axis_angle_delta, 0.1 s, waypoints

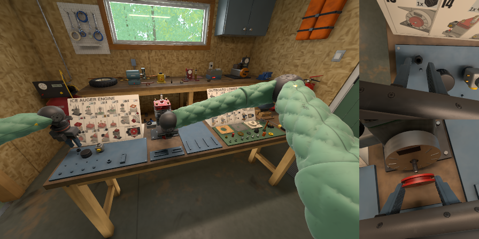R 735 -97 64, 58 -1 -82, 0 -100 0, 59. L 800 414 48, 13 -3 -99, -20 -98 0, 31. Base. Camera 150 -21 517, 83 -23 -50, -26 -97 0

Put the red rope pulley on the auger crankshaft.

right position: 0.9 -0.1 -0.1; rotation: 0.24 0.59 -0.77 0.3; gripper: 4.8
left position: 0.0 0.0 0.0; rotation: 0.05 -0.29 -0.96 0.2
base: 0.0 0.0 0.0
